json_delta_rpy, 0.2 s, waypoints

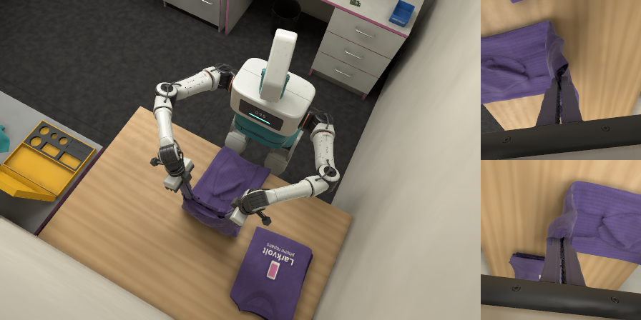R 581 -90 1058, 10 32 -94, -99 0 -10, 4. L 577 90 1058, 10 -31 -95, 99 0 10, 4. Base. Camera 950 215 2456, -39 -13 -91, -47 88 8

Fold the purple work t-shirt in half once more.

{"right": {"position": {"x": -0.8, "y": -0.1, "z": 0.7}, "rotation": {"roll": 0.0, "pitch": -0.2, "yaw": 0.0}, "grip": 0.00}, "left": {"position": {"x": -0.9, "y": 0.1, "z": 0.6}, "rotation": {"roll": 0.0, "pitch": -0.1, "yaw": 0.0}}, "base": {"forward": -54.7, "left": 0.0, "turn_left": -0.1}}
